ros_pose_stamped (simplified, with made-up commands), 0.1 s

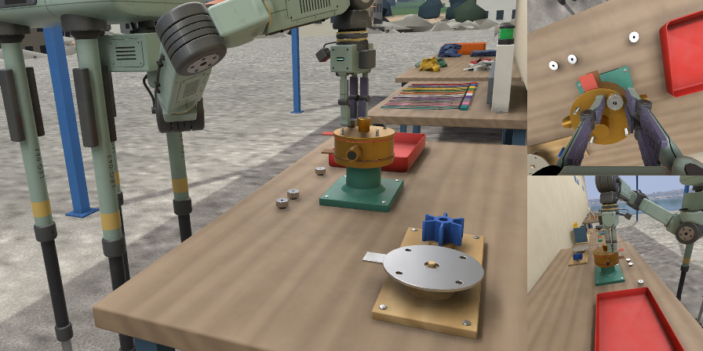R 627 49 164, 0 0 -100, 31 95 0, 33. Base. Camera 900 -967 350, -41 86 -29, 91 42 -5
pose: {position: {x: 0.6274, y: 0.0485, z: 0.1645}, orientation: {x: -0.158, y: -0.987, z: 0.002, w: 0.000}}
gripper: {position: 0.0332}
base: {forward: 0.0000, left: 0.0000, turn_left: 0.000}

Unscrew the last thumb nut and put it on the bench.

pose: {position: {x: 0.6273, y: 0.0482, z: 0.1643}, orientation: {x: -0.406, y: -0.914, z: 0.002, w: 0.001}}
base: {forward: 0.0002, left: 0.0000, turn_left: 0.000}
